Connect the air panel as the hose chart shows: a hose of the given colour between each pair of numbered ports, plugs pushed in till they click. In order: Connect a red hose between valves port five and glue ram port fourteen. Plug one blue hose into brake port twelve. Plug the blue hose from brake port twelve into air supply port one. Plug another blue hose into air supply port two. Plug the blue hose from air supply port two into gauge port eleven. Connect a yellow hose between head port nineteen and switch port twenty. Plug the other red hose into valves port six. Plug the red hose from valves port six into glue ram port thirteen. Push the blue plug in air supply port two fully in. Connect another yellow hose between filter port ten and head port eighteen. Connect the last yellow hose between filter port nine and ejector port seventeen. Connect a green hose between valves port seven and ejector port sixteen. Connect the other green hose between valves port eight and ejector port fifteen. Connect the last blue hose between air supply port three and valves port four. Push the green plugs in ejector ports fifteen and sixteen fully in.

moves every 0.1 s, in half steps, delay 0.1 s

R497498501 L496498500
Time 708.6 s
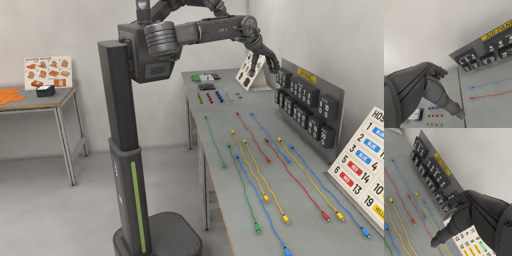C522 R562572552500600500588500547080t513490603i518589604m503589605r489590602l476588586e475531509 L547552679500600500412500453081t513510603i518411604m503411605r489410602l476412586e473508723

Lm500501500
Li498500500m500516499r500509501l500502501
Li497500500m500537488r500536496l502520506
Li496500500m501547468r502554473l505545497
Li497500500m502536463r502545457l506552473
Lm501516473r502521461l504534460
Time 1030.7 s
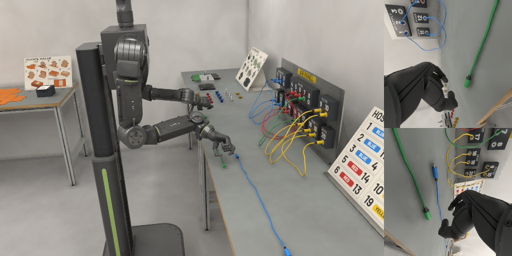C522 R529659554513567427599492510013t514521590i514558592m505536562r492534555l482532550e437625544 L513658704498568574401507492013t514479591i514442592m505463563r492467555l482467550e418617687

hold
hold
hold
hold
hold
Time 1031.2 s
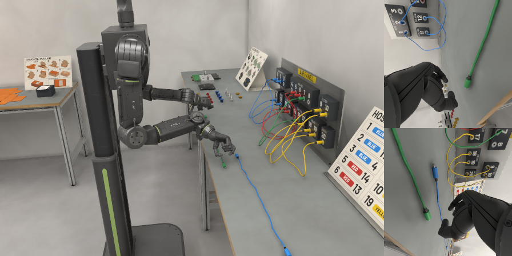C522 R529659555513567427599492510013t514521590i514558592m505536562r492534555l482532550e437625544 L513658704498568574401507492013t514479591i514442592m505463563r492467555l482467550e418617687

hold
hold
R496502498 L498500499
R494514498 L499516497
R493530495500502500500 L502532494500498500500
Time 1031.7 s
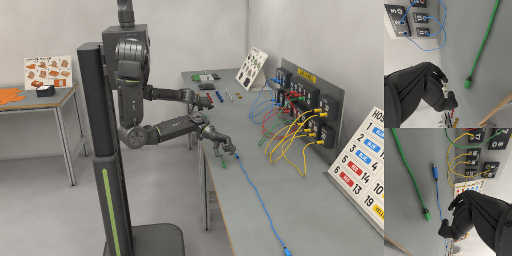C522 R529659555513567427599492510013t514521590i514558592m505536562r492534555l482532550e437625544 L513659704498568574401507492013t514479591i514442592m505463563r492467555l482467550e418617687

R493544495500504500500 L505546493500496500500
R493550495 L505552493
R495546496 L502548494
R496538498 L500538496
R496528498 L499528497
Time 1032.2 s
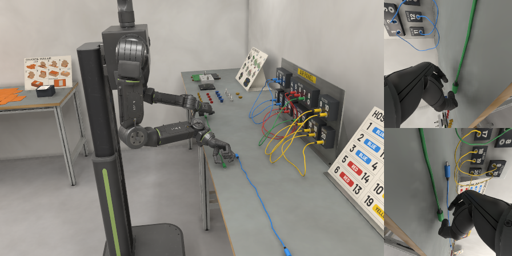C522 R528667554511567427599492509013t514521590i514558592m505536562r492534555l482532550e437625544 L514667703497568574401506490013t514479591i514442592m505463563r492467555l482467550e421619683

R498522499 L496520498
L498512499
R498506499
Rt501500501
hold
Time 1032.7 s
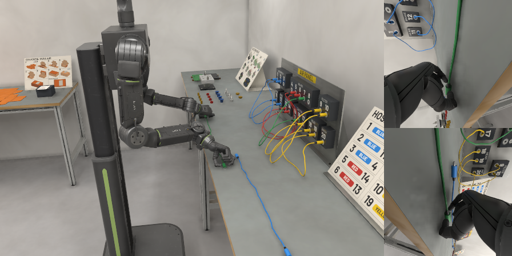C522 R528671554512567427599492509012t513522590i514558592m505536562r492534555l482532550e437625545 L514671703497568574401506490013t513478590i514442592m505463563r492467555l482467550e421620682

hold
Rt502504501i501495500 Lt502496501i500505500
hold
Ri501495500 Li501505500
Ri500495500 Lt502497500i501505500
Ri500495500 Li501505500
Rt501502500i500495500 Lt502498500i501505500
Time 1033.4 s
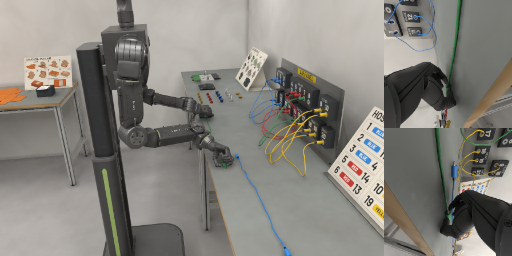C522 R527671554512567427599492509006t513525590i515552592m505536562r492534555l482532550e437625545 L514671703497568574401507490006t513475590i515448592m505464563r492467555l482467550e421620682

Rt502503501i501495500 Lt501497500i500505500
Ri501494499 Li500506500
Rt501500500i500498499 Lt501502500i500504499
Rt502503498i501495497m500500499r500500498l500501499 Lt501499499i501503498m500500499
R498500499t502507496i502492495m501500497l501500498 L496500500t501495498i501506496m500500497r500500498l500500498
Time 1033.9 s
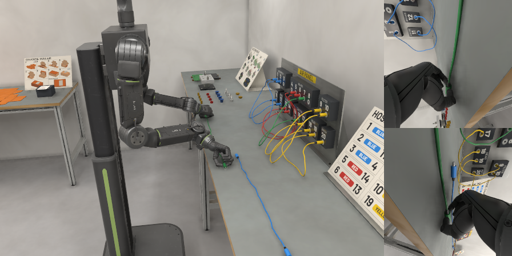C522 R528671554512567427599492509003t513527590i515549592m505536562r492534555l482532550e437625545 L514670703497568574401507490004t514474590i515451593m505464563r492467555l482467550e422620682

R498494499r500500498 L496494498t502492497i502508495
R498480504t502508497i502491496m500500497r500500498l501500498 L498480495m500500497r500500497l501500498
R497462507i501491496m500500497r500500498l501500498 L499460491i501507497m500500497l501499498
R497436512t501505498i500494497r500500498 L499436487t500496498i500505498r500500498
R496412516t501503499i499496498m500500497r500500498l500500498 L498412484t500497499i500504499m500500497r500500498l500500498
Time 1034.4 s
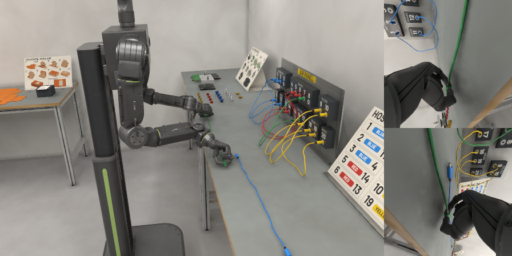C522 R528667555512567427599493509002t514527590i517548592m505536557r492534552l483533547e437625545 L514667702497568574401506490003t515473590i516452592m505463558r492467552l483467547e421620682

R495398517r500500498l500500498 L499398482r500500498l500500498
R495396517t501505498m500501498r500500498e483500543 L501396481t500495499i501504498m500500498r500500498e496500498
R495416511t501506498i501495497r500500498l500501498e480498550 L500416485t500494498i501505497m500500498r500499498l500500498e499506487
R496448505t501507497i501494496m500501499r500501498 L499446491i501506496l500499498e499506482
Rt501508497i501493496m500501498 Lt501493497i501507496m500499498r500499498
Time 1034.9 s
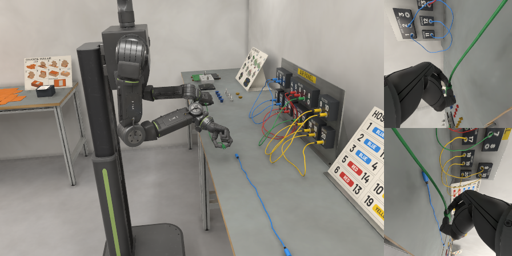C522 R527649558512568427599493509003t514527590i516548592m505537554r492534549l482533544e434625550 L514649699497568573401506490003t514473590i515452592m505463555r492466549l482466544e420619683

Ri501492496r500501499l500501499 Lt501494497i501506496
Rt500506498i501495497r500501499 Lt501496498i501504498r500499499
Rt500504499i501496498
Rm500500501 Lm500500501
Rr499500500l500500501 Ll500500501
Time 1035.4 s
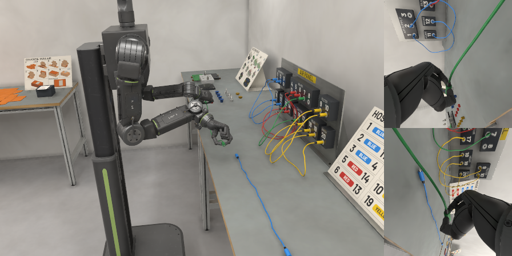C522 R527647558511567427599493509003t514527590i516548592m505538553r492535548l482535543e433625552 L514647699497568574401506490003t514473590i516452592m505462553r492465548l482465543e420620681

Rm500499502
R498500499 L499500497
hold
hold
hold
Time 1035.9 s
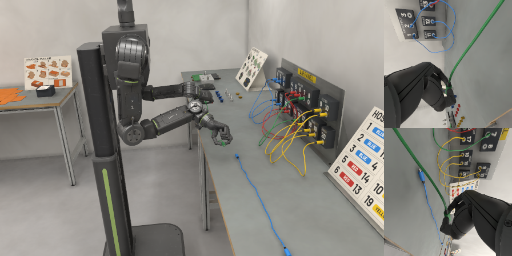C522 R527647558511567427599493509003t514527590i516548592m505537555r491535548l482535544e433625552 L515648699497568574401506490003t514473590i516452592m505462554r492465548l482465544e420620681

hold
hold
hold
hold
hold
B506495500
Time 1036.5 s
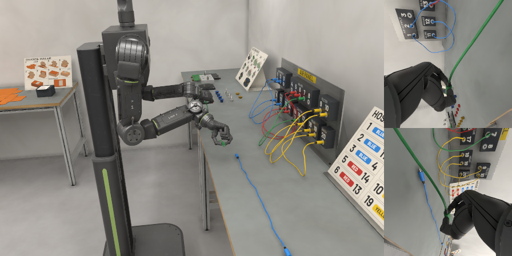C522 R527648558511567427599492509003t514527590i516548592m505537555r491535548l482535544e433625552 L515648699497568574401506490003t514473590i516452592m505462554r492465548l482465544e420620681

B515486500
R503502497 B526476500
B534468500
B541462500
B545459500
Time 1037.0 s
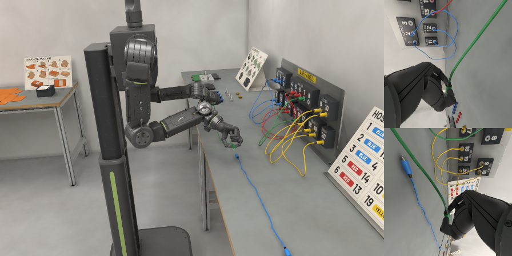C522 R540647548512567427599492509003t514527590i516548592m505537555r491535548l482535544e444625544 L527647689497568574401507490003t514473590i516452592m505462554r492465548l482465544e430620673

B545458500
B542461500
B537466500
B529474500
B519482500
